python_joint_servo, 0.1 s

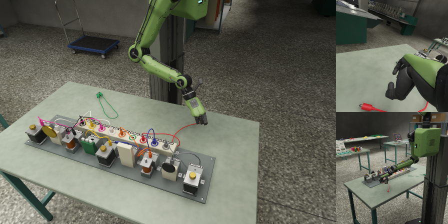R joints -24 24 107 -42 59, 380 -294 78, 22 21 -95, 82 -57 6, 14, tips 17 26 106, 17 67 108, 7 43 74, -10 40 66. Torso joints 876. Base. Camera 740 -973 796, -49 57 -66, 76 65 -1
arm.servo_j([-0.426, 0.424, 1.863, -0.729, 1.023])
arm.gripper.move(0.014)
arm.move_thumb(0.017, 0.026, 0.106)
arm.move_index(0.017, 0.067, 0.108)
arm.move_middle(0.007, 0.043, 0.074)
arm.move_ring(-0.010, 0.040, 0.066)
torso.move(0.876)
base.move(0.000, 0.000, 0.000)

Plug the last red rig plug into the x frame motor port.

arm.servo_j([-0.442, 0.430, 1.877, -0.724, 1.030])
arm.move_middle(0.006, 0.044, 0.075)
arm.move_ring(-0.010, 0.041, 0.066)
base.move(-0.026, -0.001, 0.048)
